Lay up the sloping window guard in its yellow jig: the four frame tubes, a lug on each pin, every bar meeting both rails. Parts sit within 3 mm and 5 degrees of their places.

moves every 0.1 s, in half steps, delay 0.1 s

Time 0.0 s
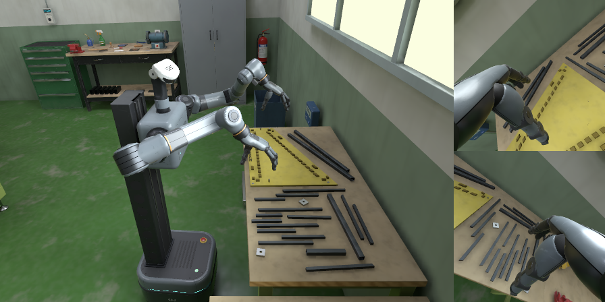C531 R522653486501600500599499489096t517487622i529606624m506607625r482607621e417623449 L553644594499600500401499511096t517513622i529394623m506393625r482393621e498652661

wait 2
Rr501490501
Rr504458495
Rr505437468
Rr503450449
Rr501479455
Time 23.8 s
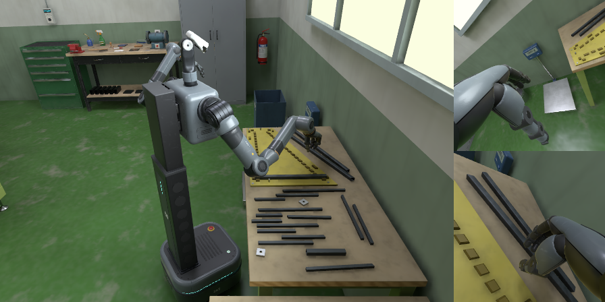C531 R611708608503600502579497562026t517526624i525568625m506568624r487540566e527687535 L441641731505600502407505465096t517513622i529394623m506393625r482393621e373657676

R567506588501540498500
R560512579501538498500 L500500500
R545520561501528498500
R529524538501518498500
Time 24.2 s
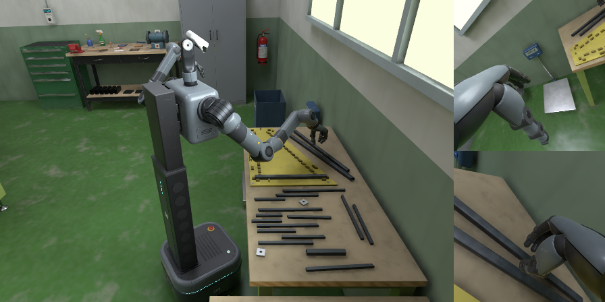C531 R623710623503600502591496540026t517526624i525568625m506568624r487540566e534682551 L441642731505600501407505465096t517513622i529394623m506393625r482393621e373657676

R515522517499510498500
R505516505499504498500
R500510500
hold
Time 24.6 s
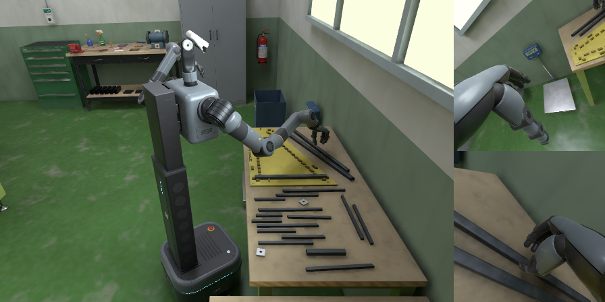C531 R626714627504600502594496534026t517526624i525568625m506568624r487540566e535679558 L441641731505600501406505465096t517513622i529394623m506393625r482393621e373657676

hold
R499500502
R501502502
R500508500
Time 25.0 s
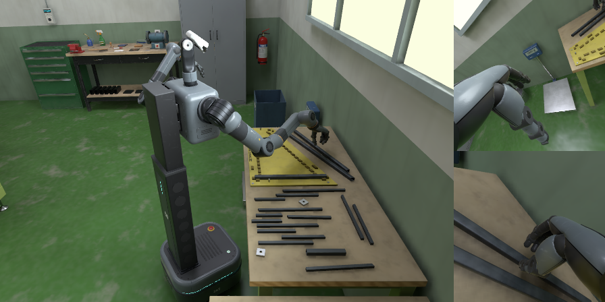C531 R626714627504600501594495534026t517526624i525568625m506568624r487540566e535679558 L441642731505600501406505465096t517513622i529394623m506393625r482393621e373657676

R500516500
R498524501
R498526501
R500524500
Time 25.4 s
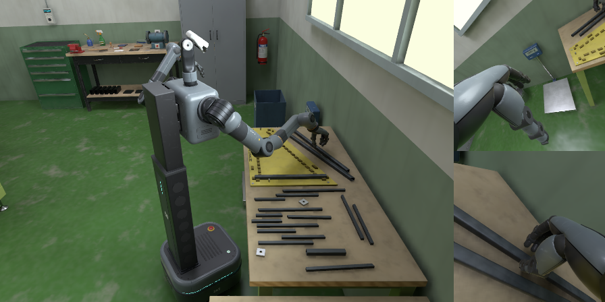C531 R625718627504600501594496535026t517526624i525568625m506568624r487540566e534680558 L441642731505600501406505465096t517513622i529394623m506393625r482393621e373657676

R500518500
R500510500
hold
R500500500
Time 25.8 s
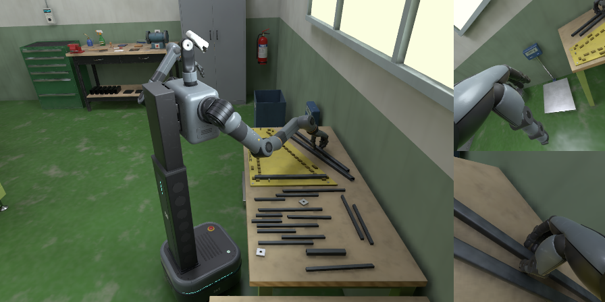C531 R626721627504600501594496534026t517526624i525568625m506568624r487540566e534680558 L441642731505600501406505465096t517513622i529394623m506393625r482393621e373657676

hold
Rt500503500i500498500m500498500
R500502500t500505500i500496500m500496500
Ri500495500m500496500
Rt500504500i500495500m500496500
Rt500504500i500501500m500501500
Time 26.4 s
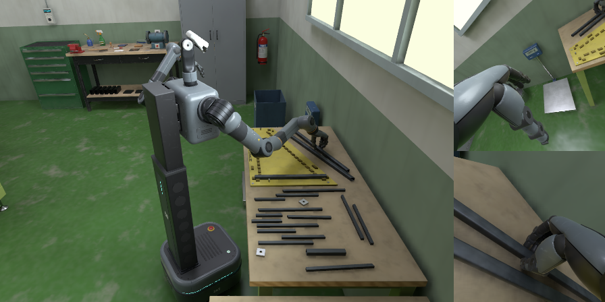C531 R626722628504600502594495534018t517530624i525564625m506565625r487540566e534680559 L441642731505600501406505465096t517513622i529394623m506393625r482393621e373657676

Rt500501500i500499500m500499500
Rt501514495i499492497m500493497r500500499
Rt503527489i499484495m500486494r500500497
Rt505535483i498479492m500482491
Rr500500497
R501498498m500482492r500500497
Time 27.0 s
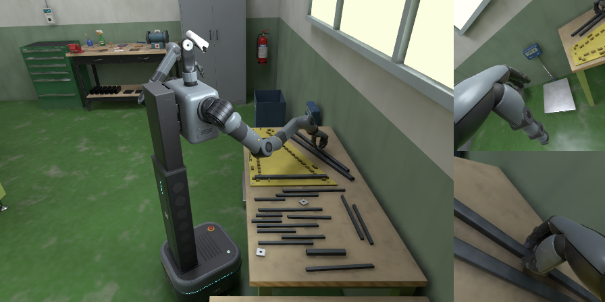C531 R626722628504600501594496534014t516533623i525563624m506564624r487540563e534680559 L441642731505600501406505465096t517513622i529394623m506393625r482393621e373657676

R501496498r500500497
R499490498r500500497
R500478500
R500464500501500498500r500501497
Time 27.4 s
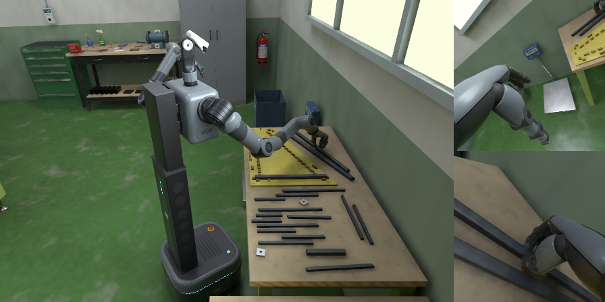C531 R626721627504600501594496534014t516533623i525563624m506563624r487540560e534680558 L441642731505600501406505465096t517513622i529394623m506393625r482393621e373657676

R500460500
R498464499500500500500
R499476502r500501499
hold
